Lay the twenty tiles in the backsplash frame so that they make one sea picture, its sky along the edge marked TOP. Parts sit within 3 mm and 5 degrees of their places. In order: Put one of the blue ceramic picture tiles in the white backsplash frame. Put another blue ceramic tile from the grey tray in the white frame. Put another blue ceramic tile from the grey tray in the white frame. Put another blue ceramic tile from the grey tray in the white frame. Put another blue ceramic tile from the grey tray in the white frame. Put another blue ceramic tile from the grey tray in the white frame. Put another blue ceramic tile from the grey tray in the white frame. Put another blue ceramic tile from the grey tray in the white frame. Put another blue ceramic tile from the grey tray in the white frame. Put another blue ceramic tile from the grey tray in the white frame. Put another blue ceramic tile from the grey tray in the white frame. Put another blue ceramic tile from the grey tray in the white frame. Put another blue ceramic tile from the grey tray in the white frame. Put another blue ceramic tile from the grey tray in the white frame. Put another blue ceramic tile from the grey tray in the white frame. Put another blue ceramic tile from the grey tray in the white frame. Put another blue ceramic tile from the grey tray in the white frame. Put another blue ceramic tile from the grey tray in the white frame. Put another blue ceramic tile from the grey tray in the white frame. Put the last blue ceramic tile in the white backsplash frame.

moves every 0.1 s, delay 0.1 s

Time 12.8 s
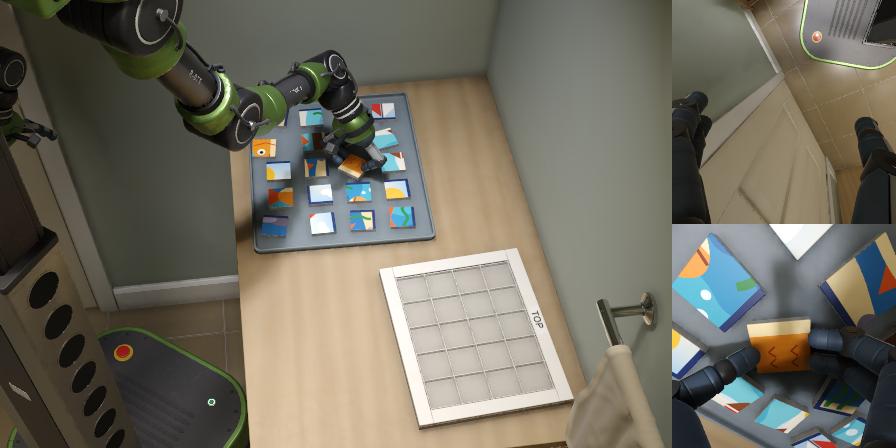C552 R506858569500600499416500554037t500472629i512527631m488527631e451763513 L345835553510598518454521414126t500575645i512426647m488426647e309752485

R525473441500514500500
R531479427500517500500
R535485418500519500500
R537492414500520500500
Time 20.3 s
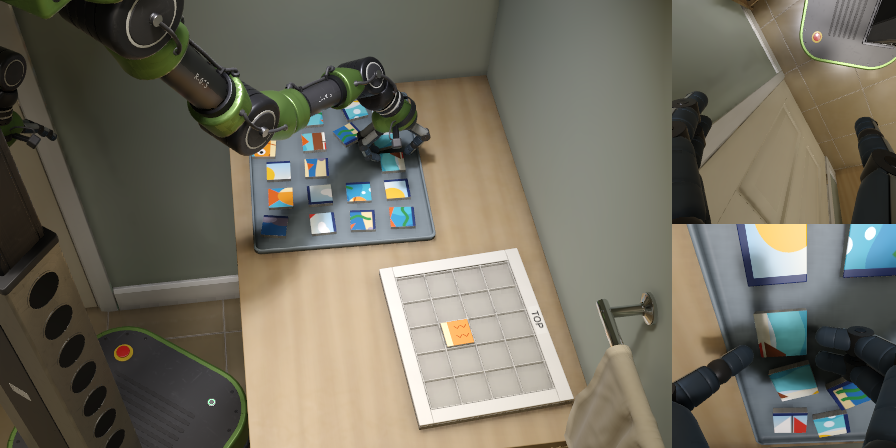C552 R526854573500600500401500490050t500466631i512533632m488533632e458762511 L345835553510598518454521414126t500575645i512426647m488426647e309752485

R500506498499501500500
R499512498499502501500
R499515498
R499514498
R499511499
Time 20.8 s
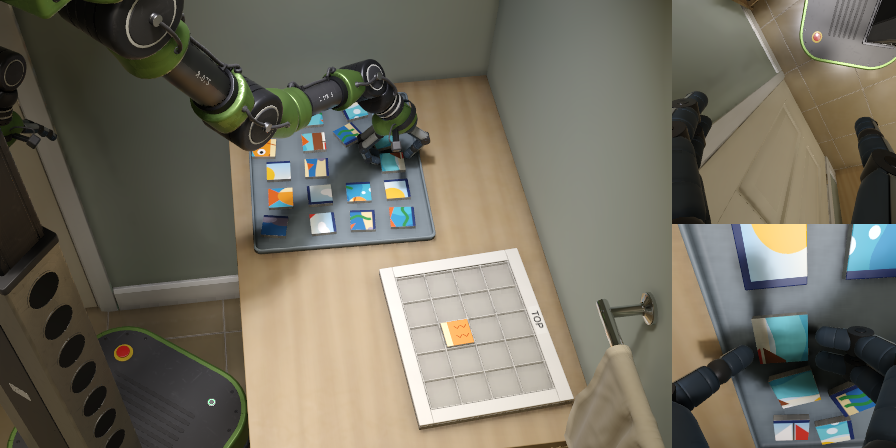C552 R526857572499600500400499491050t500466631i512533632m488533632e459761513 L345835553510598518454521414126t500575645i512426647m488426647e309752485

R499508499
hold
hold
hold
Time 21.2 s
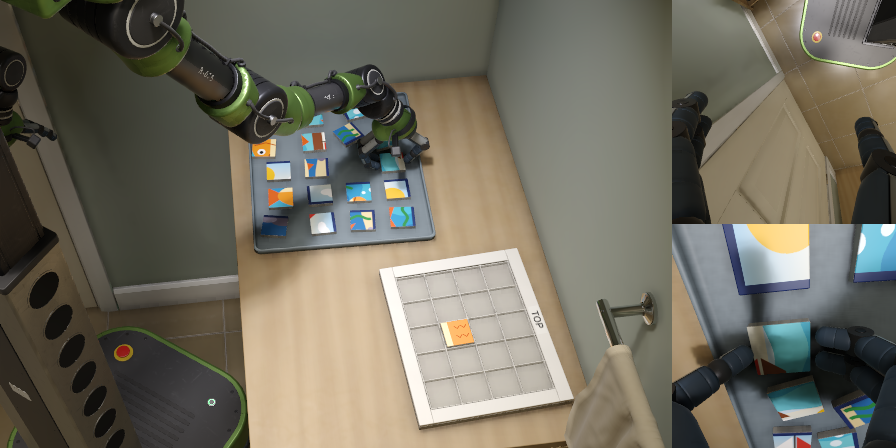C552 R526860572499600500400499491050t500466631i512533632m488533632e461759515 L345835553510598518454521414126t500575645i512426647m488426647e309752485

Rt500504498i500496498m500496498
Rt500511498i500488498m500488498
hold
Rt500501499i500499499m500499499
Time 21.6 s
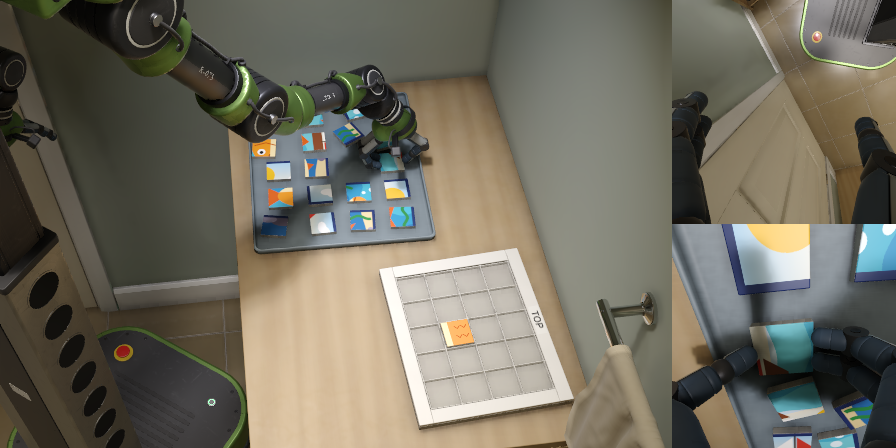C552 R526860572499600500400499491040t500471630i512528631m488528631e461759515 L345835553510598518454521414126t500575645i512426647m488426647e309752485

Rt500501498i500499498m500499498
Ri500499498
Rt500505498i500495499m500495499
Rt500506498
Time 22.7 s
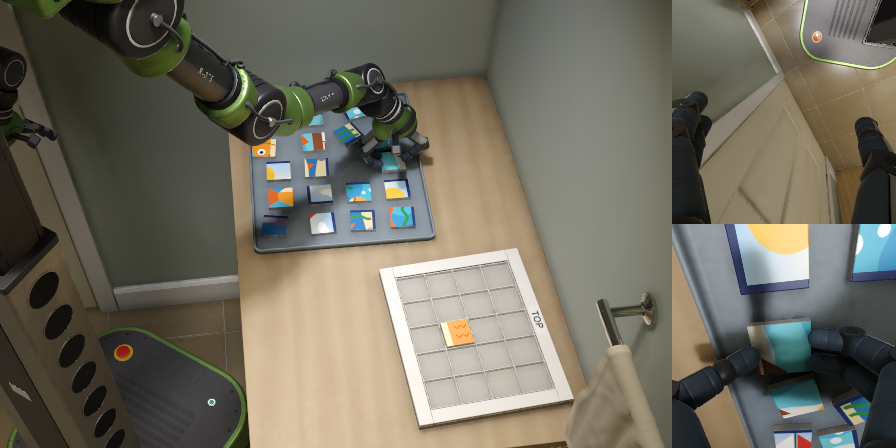C552 R526859572499600499400499492038t500472629i512527631m488527631e461760514 L345835553510598518454521414126t500575645i512426647m488426647e309752485

R506473477501533500500
R510473468501548500500
R513478459500561500500
R516483455500568499500
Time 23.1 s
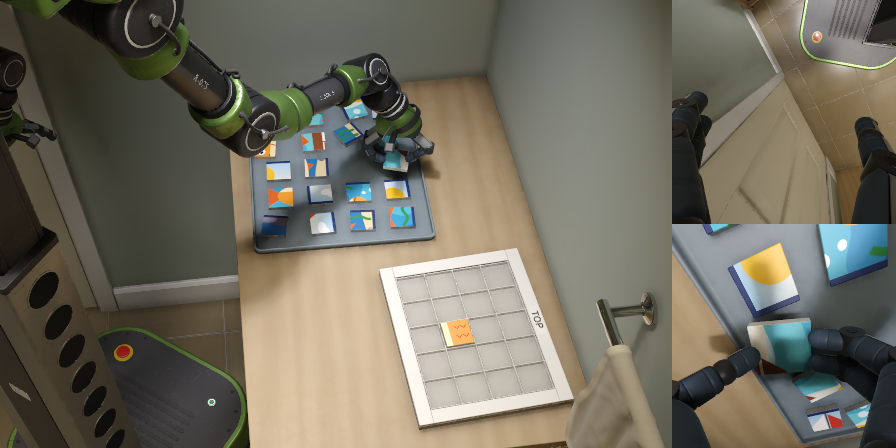C552 R528851565500600501404499528038t500472629i512527631m488527631e458762510 L345835553510598518454521414126t500575645i512426647m488426647e309752485

R516490453500572499500
R517494451501574499500
R516497450501575499500
R516498450501575500500
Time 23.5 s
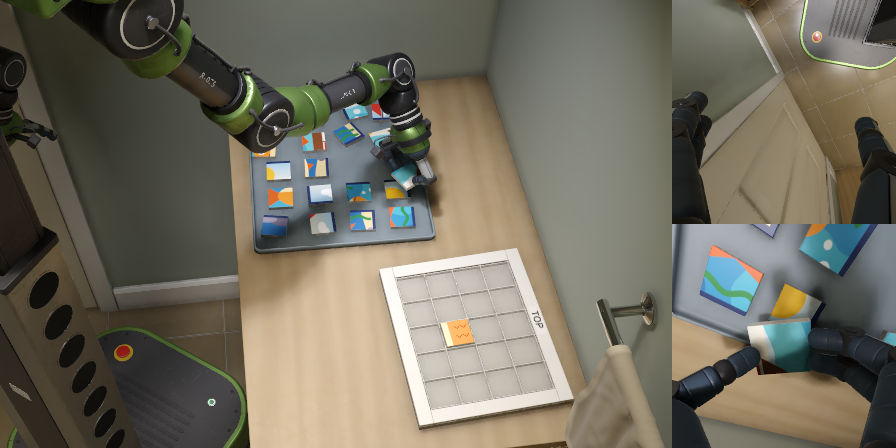C552 R533848551502600503450499587038t500472629i512527631m488527631e464760511 L345835553510598518454521414126t500575645i512426647m488426647e309752485

R516498450501575500500
R516498450501574501500
R516498450502574501500
R516498450502574501500
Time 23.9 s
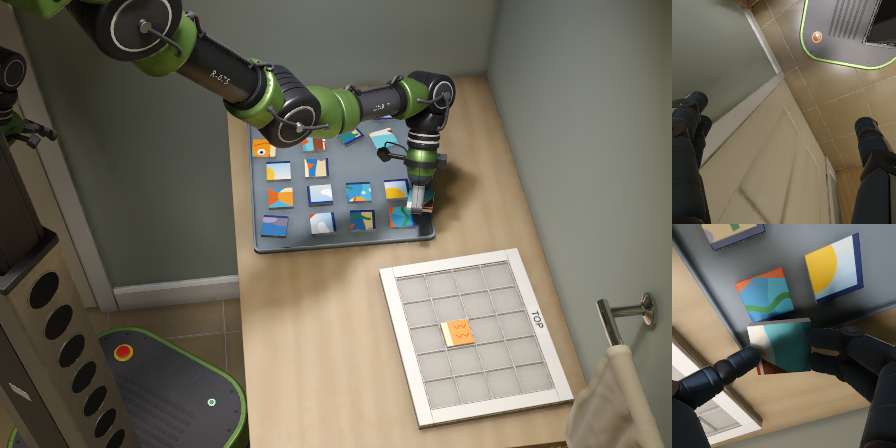C552 R539848536504600503528496596037t500472629i512527631m488527631e475755509 L345835553510598518454521414126t500575645i512426647m488426647e309752485

R516498450502574501500
R515499450502574501500
R516498450503574501500
R515499450503574502500
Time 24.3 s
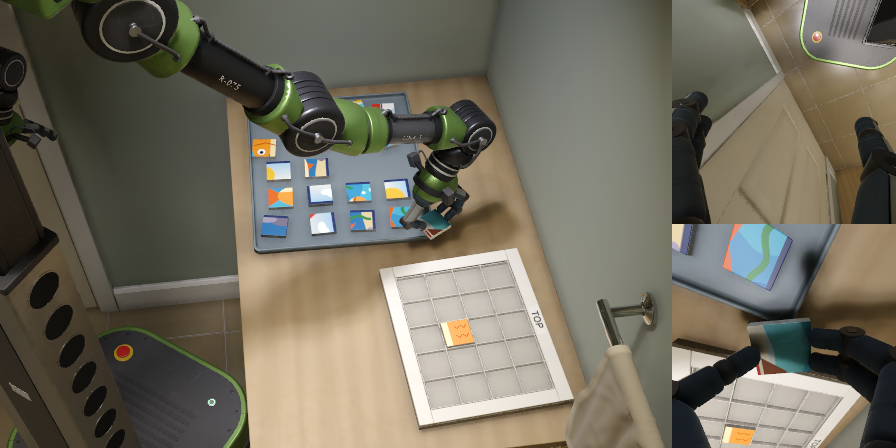C552 R544848521505600502588494547037t500472629i512527631m488527631e484752502 L345835553510598518454521414126t500575645i512426647m488426647e309752485

R515498451503574502500
R515498451503574503500
R515498451503574503500
R515499451503574502500
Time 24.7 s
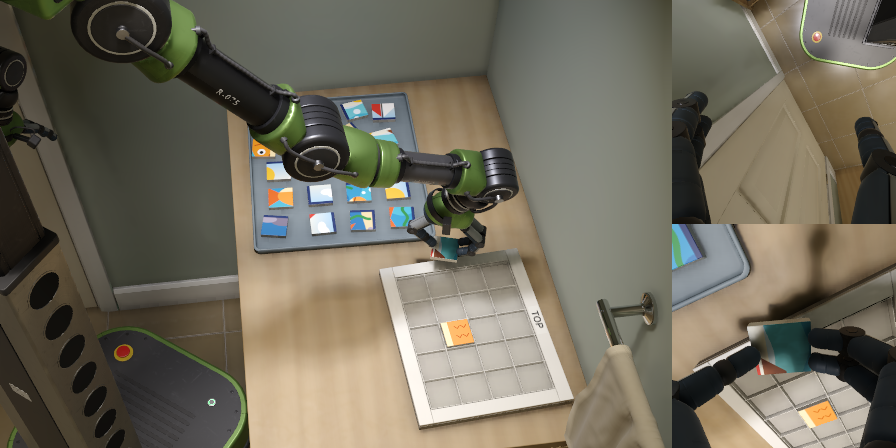C552 R549848506505600501595496470037t500472629i512527631m488527631e487752489 L345835553510598518454521414126t500575645i512426647m488426647e309752485

R515499452502574502500
R515499452502574502500
R515498452502574502500
R515498452502574502500
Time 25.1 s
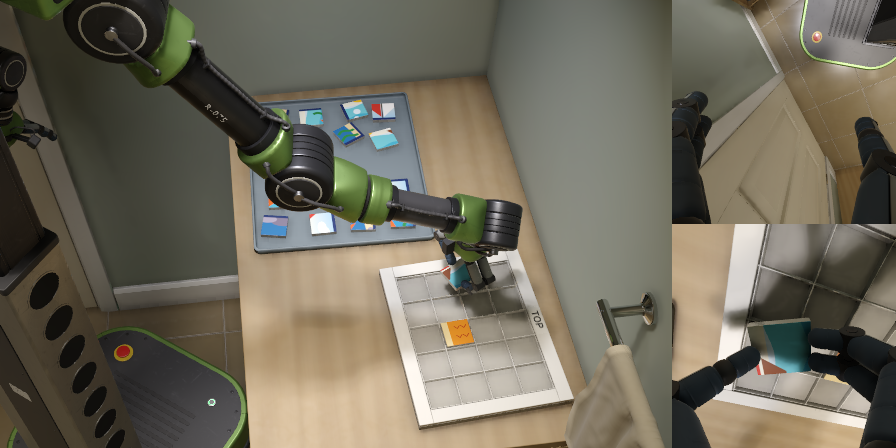C552 R554848491503600500545499411037t500472629i512527631m488527631e483756478 L345835553510598519454521414126t500575645i512426647m488426647e309752485

R515499453502575501500
R515499453502575501500
R515500453501575501500
R516501453501574501500
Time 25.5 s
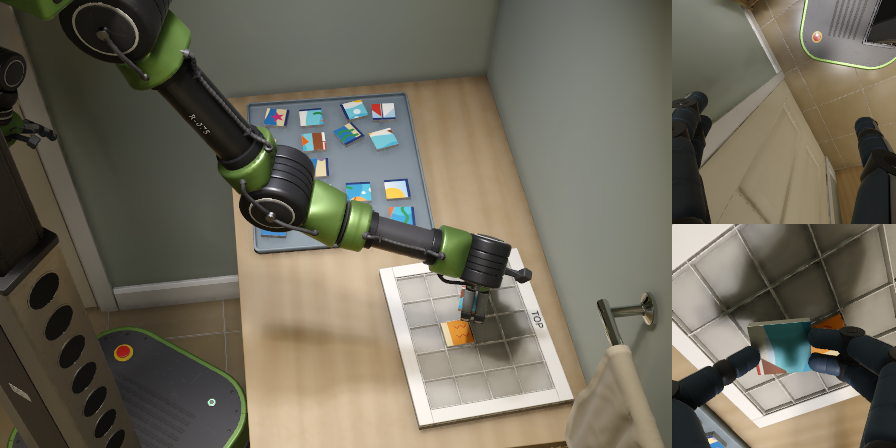C552 R559848476501600500467501406037t500472629i512527631m488527631e474761472 L345835553510598519454521414126t500575645i512426647m488426647e309752485

R515505454500571500500
R515509457500567500500
R512512465500555499500
R510513474499541499500
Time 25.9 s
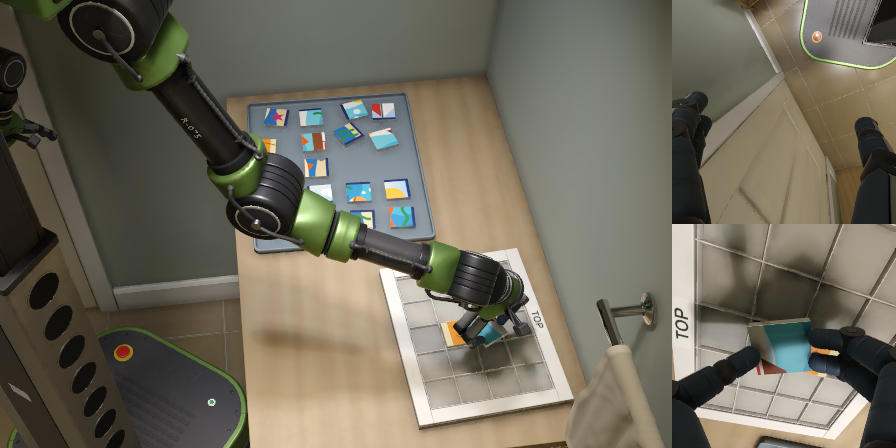C552 R564850462499600501411500455037t500472629i512527631m488527631e470763470 L345835553510598519454521414126t500575645i512426647m488426647e309752485

R506511485499525499500
R503507492
R501503497499506500500
R499501499499502500500t500505499i500494498
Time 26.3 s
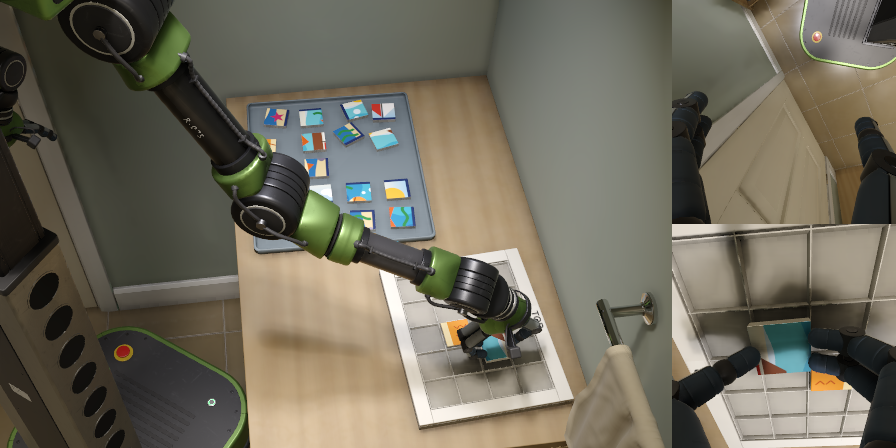C552 R566854456500600501402500482037t500472629i512527631m488527631e472762470 L345835553510598519454521414126t500575645i512426647m488426647e309752485

hold
hold
hold
hold
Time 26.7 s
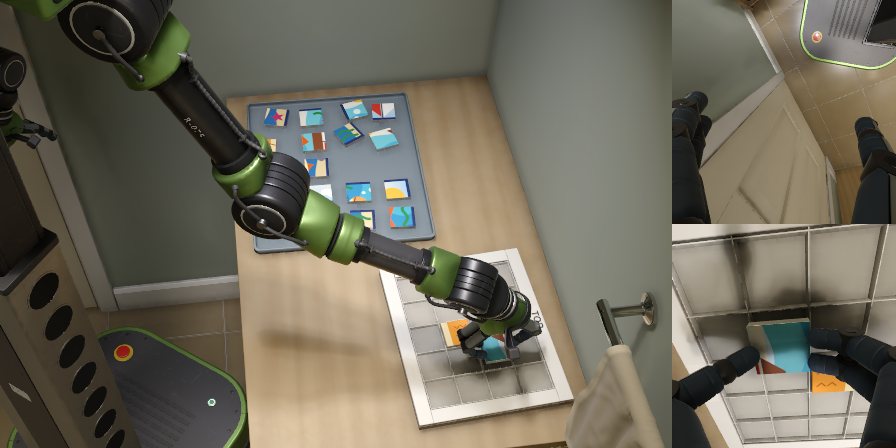C552 R566854456500600500402500483037t500472630i512526631m488526630e472762470 L345835553510598519454521414126t500575645i512426647m488426647e309752485

R499499501
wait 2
R499500499
R499501498
R499503497
R499504498
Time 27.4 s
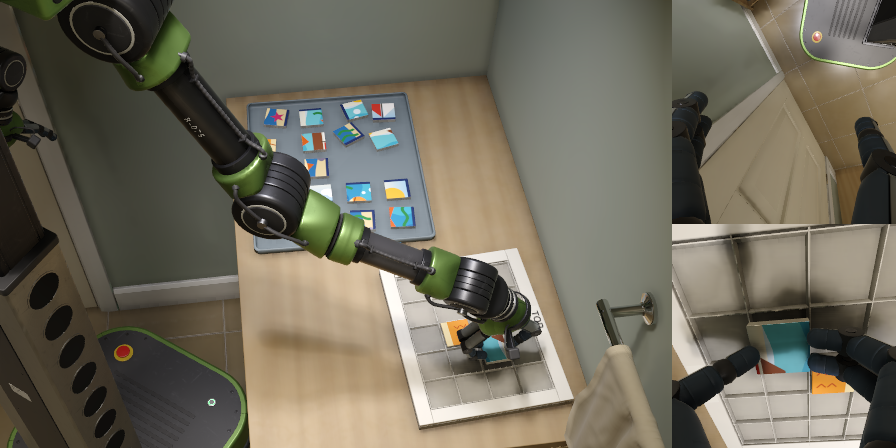C552 R566854456500600500402500483037t500472630i512526631m488526630e472762470 L345835553510598519454521414126t500575645i512426647m488426647e309752485

R499506499
R499507500
R499507501
R499505501t500505498i500497498m500497499
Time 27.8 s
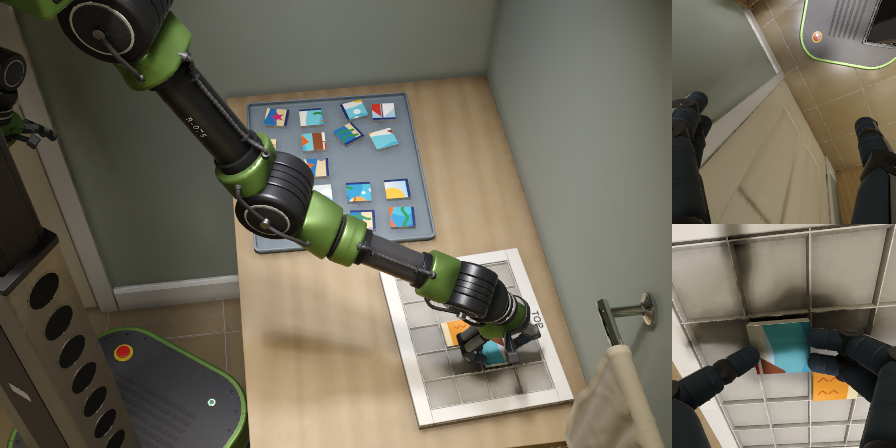C552 R566857456500600500402500483037t500472630i512526631m488526630e473761469 L345835553510598519454521414126t500575645i512426647m488426647e309752485

R499503501t500502500i500499500m500499500
R499501500t500499500i500501500m500501500
Rt500497500i500502500m500502500
Ri500503500m500503500
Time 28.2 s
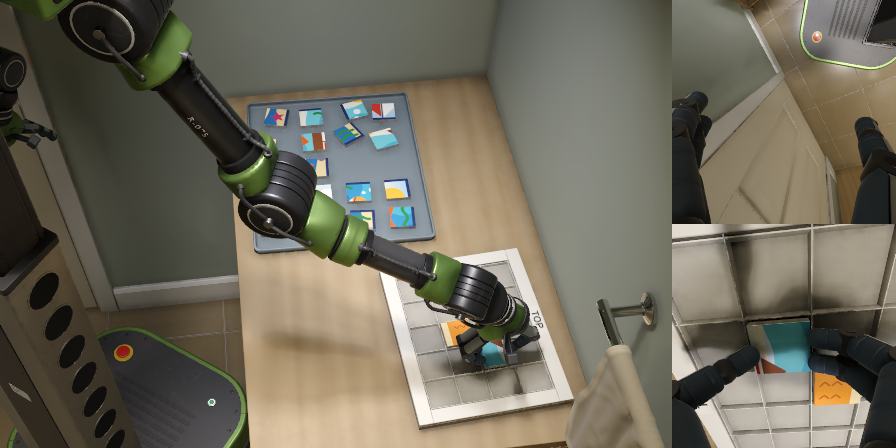C552 R566858456500600500402500483038t500471630i512527631m488527630e475760469 L345835553510598519454521414126t500575645i512426647m488426647e309752485

Ri500503500m500503500
hold
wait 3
R499494501
R498489503t500497502i500504502m500504502
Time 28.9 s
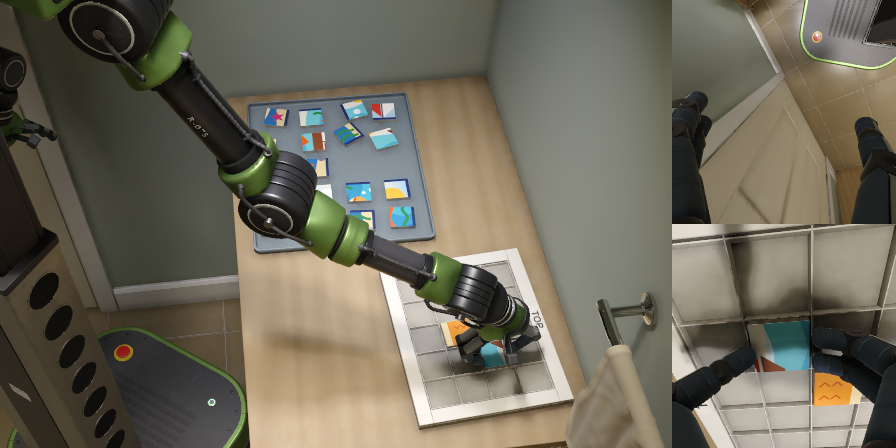C552 R566858456500600500402500483044t500469630i512530631m488530631e475760469 L345835553510598519454521414126t500575645i512426647m488426647e309752485

R493483510500496500500
R487478520500492500500
R476477538500484500500
R466478554500477500500
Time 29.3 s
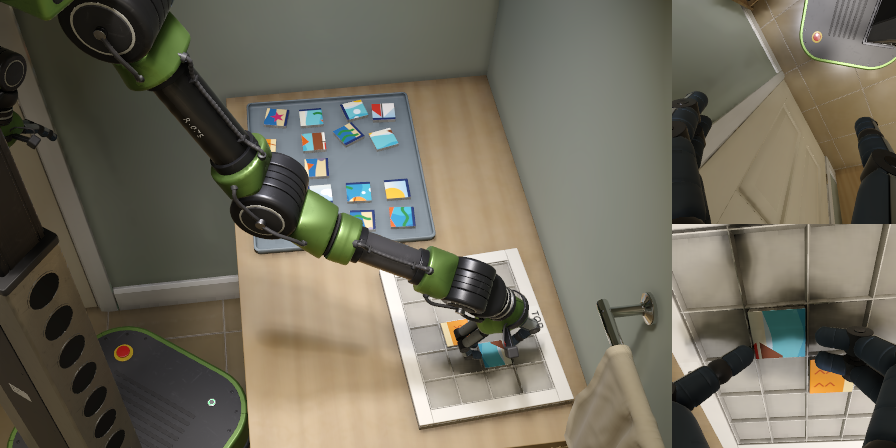C552 R565854458500600500402500480050t500466631i512533632m488533632e470763471 L345835553510598519454521414126t500575645i512426647m488426647e309752485

R457484569500470500500
R452490577500467500500
R450495581500465500500
R449498582500464500500
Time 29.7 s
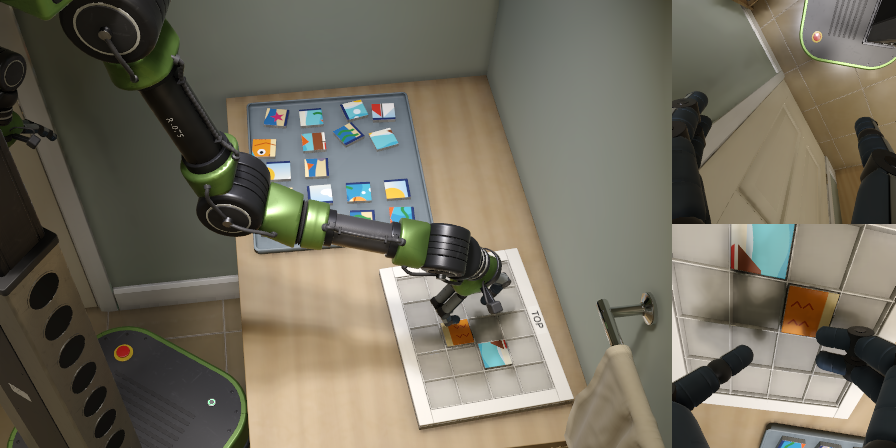C552 R554848477500600500411500454050t500466632i512533633m488534632e455769477 L345835553510598519454521414126t500575645i512426647m488426647e309752485

R449499582501464500500
R449500582501464500500
R449500583501464501500
R449500583501464501500
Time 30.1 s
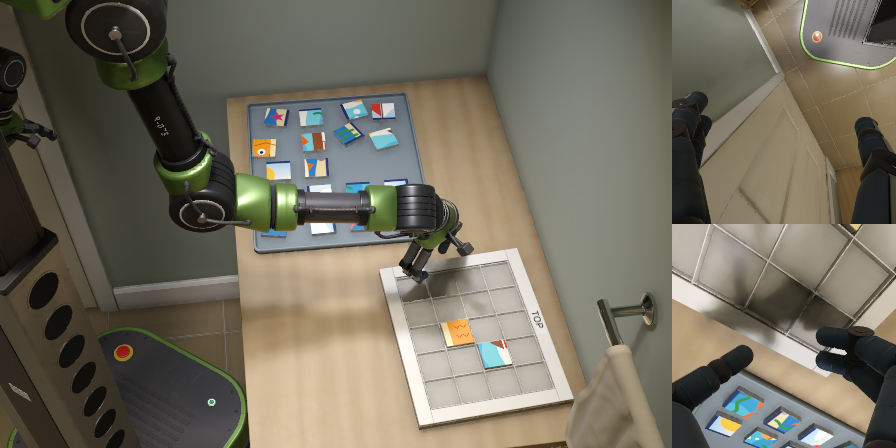C552 R538848502501600499435500424050t500466632i512533633m488534632e443771481 L345835553510598519454521414126t500575645i512426647m488426647e309752485

R449501583501464501500
R449503582501465500500
R450508580501466500500
R453513575501468501500
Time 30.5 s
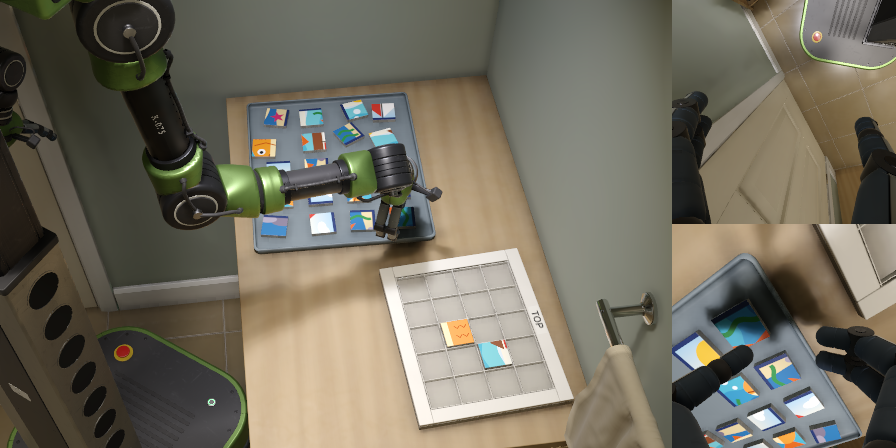C552 R525848525500600499464499407050t500466632i512533633m488534632e439772482 L345835553510598519454521414126t500575645i512426647m488426647e309752485

R462516562501473501500
R471517547501480501500
R482513529501487500500
R490509515
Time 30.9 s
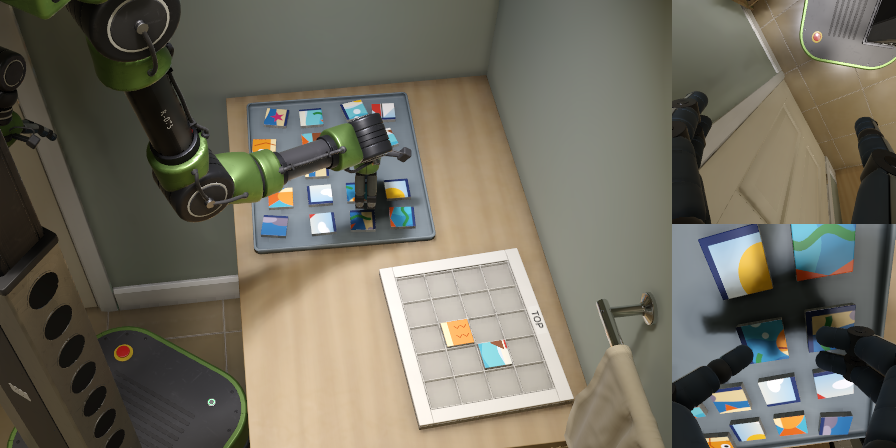C552 R511852548500600499499499400050t500466632i512533633m488534632e441771486 L345835553510598519454521414126t500575645i512426647m488426647e309752485

hold
R499502502
hold
hold
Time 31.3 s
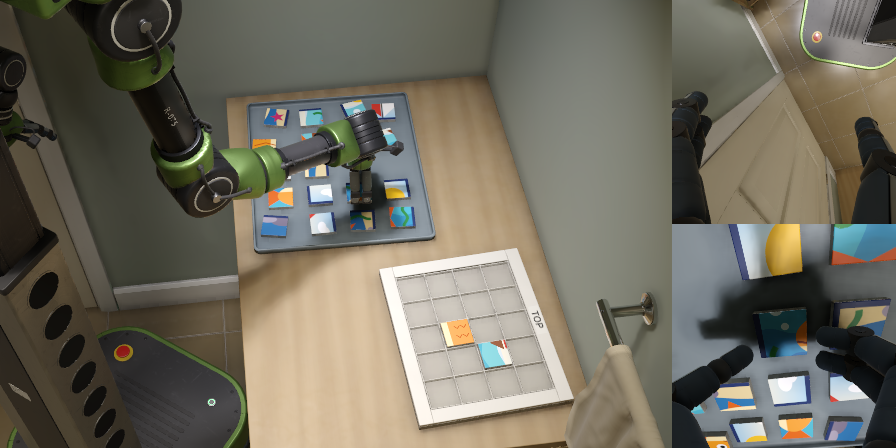C552 R508855552501600500505500400050t500466632i512533633m488534632e442771488 L345835553510598518454521414126t500575645i512426647m488426647e309752485

hold
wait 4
R499506498500500501500
R499511498
R499514498
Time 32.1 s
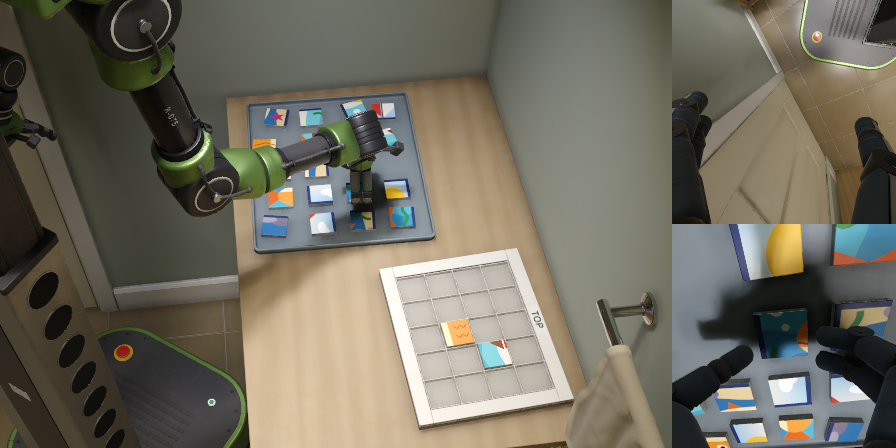C552 R508855552500600500505500400050t500466632i512533633m488534632e443771488 L345835553510598519454521414126t500575645i512426647m488426647e309752485

R499514499
R500511499
R500507500
R500504500
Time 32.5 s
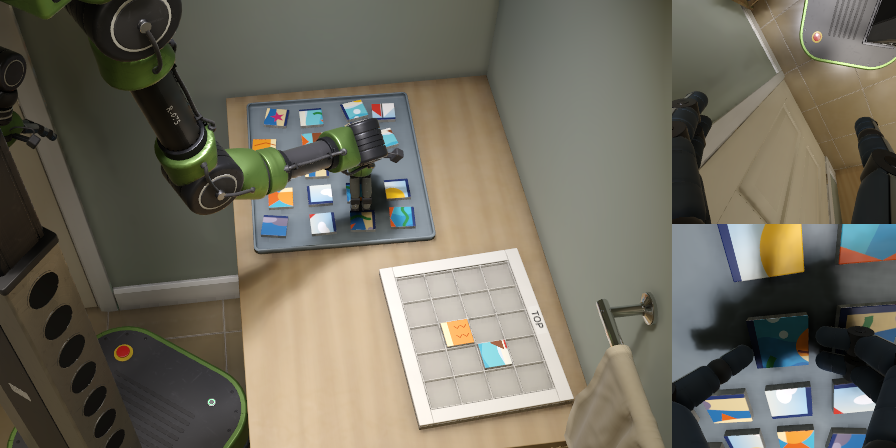C552 R508860552499600500505500400050t500466632i512533633m488534632e444771489 L345835553510598519454521414126t500575645i512426647m488426647e309752485

hold
hold
Ri500496498m500496498
R499500499i500488498m500488498
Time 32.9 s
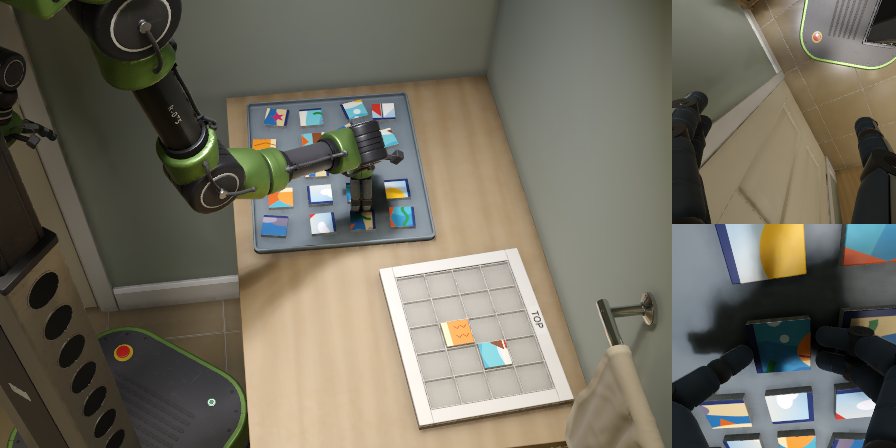C552 R508861552500600500505500400050t500466632i512533633m488533632e445770489 L345835553510598518454521414126t500575645i512426647m488426647e309752485

hold
Rt500502499i500502500m500502500
Rt500505498i500504500m500504500
hold
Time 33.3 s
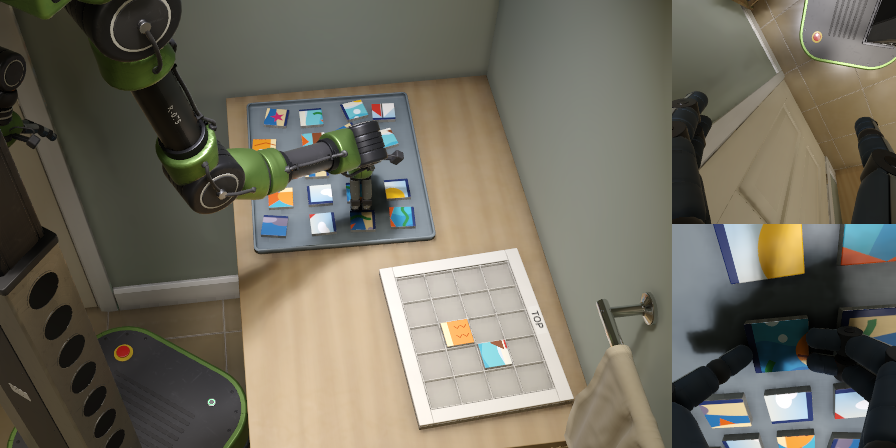C552 R508861552500600500504500400044t500466631i512527631m488527631e445770489 L345835553510598519454521414126t500575645i512426647m488426647e309752485

Rt500506497i500498499m500498499
Rt500505498
Ri500496499m500496499
Rt500503499
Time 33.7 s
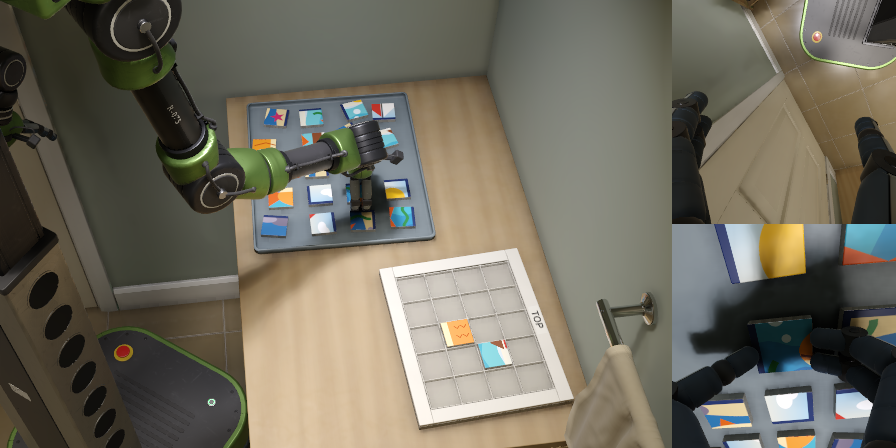C552 R508861552500600500505500400039t500472629i512528631m488528630e445770489 L345835553510598518454521414126t500575645i512426647m488426647e309752485

Ri500497499m500497499
Rt500503499i500497499m500497499
Rt500504499m500496499
R500499500i500496499
R500495499t500505499m500495499
R501489498
R506481490
